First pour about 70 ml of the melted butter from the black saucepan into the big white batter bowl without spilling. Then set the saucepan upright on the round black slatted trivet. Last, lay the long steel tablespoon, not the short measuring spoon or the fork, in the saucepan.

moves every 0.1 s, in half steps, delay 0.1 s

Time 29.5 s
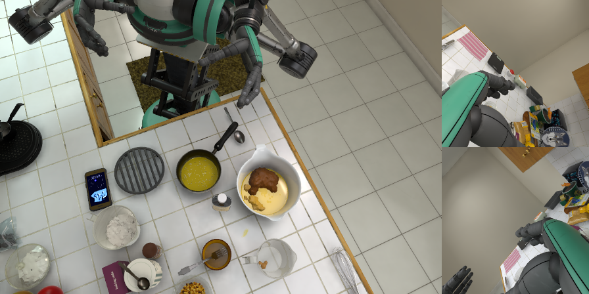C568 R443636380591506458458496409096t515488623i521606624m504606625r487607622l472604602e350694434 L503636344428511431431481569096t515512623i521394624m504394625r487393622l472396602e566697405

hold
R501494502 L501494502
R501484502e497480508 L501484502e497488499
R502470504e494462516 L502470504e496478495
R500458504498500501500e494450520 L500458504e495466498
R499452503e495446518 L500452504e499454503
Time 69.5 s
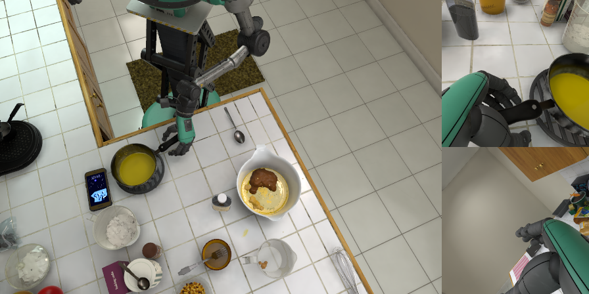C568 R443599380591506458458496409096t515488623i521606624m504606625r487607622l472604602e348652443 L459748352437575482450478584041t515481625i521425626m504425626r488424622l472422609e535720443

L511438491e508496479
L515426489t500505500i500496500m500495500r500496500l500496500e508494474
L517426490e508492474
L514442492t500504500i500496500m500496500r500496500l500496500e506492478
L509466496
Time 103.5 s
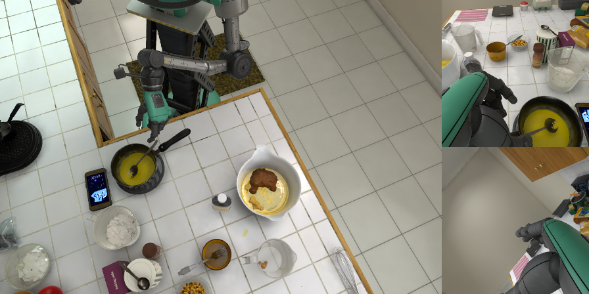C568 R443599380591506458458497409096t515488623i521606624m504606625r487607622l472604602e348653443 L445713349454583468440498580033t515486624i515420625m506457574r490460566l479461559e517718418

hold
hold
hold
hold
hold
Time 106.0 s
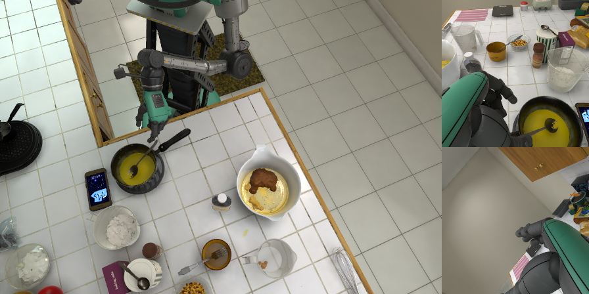C568 R443599380591506458458497409096t515488623i521606624m504606625r487607622l472604602e348653443 L446713349454583468440498580033t515486624i515420625m506457574r490460566l479461559e517718418

hold
hold
hold
hold
hold
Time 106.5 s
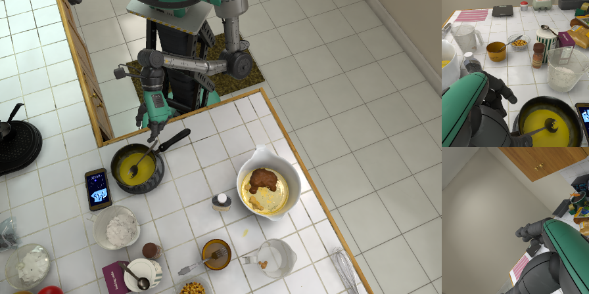C568 R443599380591506458458497409096t515488623i521606624m504606625r487607622l472604602e348653443 L446713349454583468440498580033t515486624i515420625m506457574r490460566l479461559e517718418

done
